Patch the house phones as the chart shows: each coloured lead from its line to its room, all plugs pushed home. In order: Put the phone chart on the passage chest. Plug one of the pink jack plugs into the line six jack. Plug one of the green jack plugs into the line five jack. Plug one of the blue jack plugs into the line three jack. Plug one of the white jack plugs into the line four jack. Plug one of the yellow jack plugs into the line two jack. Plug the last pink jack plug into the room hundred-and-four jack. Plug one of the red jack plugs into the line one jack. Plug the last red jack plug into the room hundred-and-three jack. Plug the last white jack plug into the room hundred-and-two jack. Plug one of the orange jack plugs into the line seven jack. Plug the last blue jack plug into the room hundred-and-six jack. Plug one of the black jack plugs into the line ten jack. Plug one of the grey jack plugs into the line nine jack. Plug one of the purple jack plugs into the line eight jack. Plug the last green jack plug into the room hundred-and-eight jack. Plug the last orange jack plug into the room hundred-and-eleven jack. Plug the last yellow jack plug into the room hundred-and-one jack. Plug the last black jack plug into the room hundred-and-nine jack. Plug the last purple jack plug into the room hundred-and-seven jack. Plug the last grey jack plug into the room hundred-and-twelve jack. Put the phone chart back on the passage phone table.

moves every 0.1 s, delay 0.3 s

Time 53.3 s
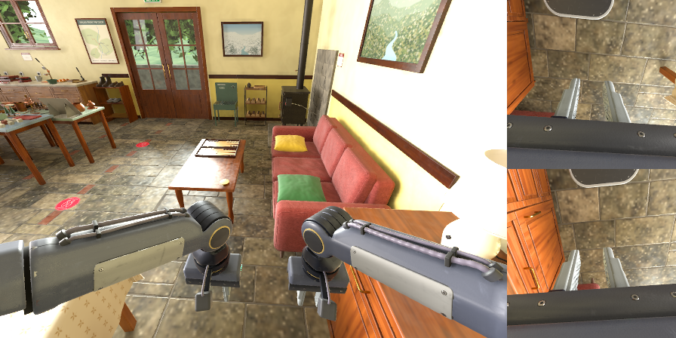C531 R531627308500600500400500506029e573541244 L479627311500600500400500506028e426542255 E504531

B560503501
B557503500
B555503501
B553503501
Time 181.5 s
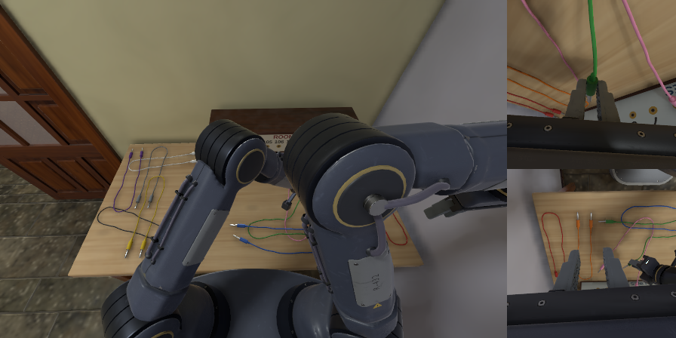C552 R596600295499599511401500490029e520539276 L550671354534587536427500568012e491561300 E500552

L464498530501466500500
L472505527500475500500
L483513525500485501500
L491519522500493501500
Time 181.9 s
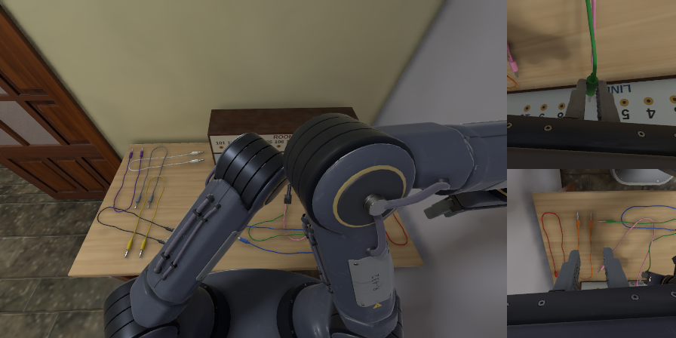C552 R596600295499599511401500490029e520539276 L532669370508587549401500516012e502563292 E500552

L496519518
L498512510
L499504504
hold
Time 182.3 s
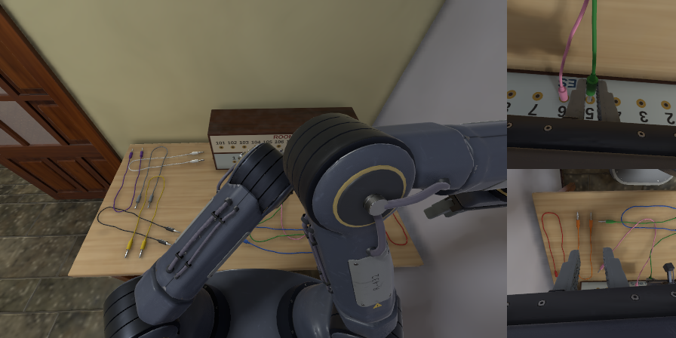C552 R596600295499599511401500490029e520539276 L526674379498587550400499496012e504570296 E500552

hold
hold
hold
L498500502
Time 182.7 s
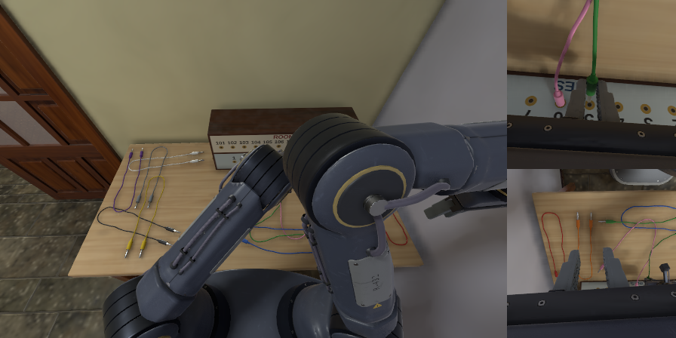C552 R596600295499599511401500490029e520539276 L526677382498587550400500496012e504573299 E500552

L497500505
L497500507
L498499508
L499499506
L499499505
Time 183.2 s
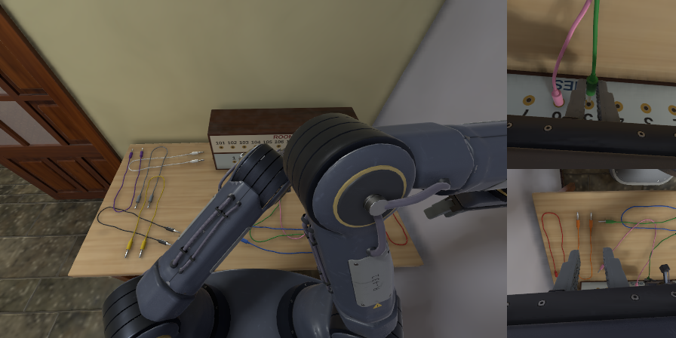C552 R596600295499599511401500490029e520539276 L525678383498587550400499496012e504574300 E500552

L500499504
L499499504
hold
hold
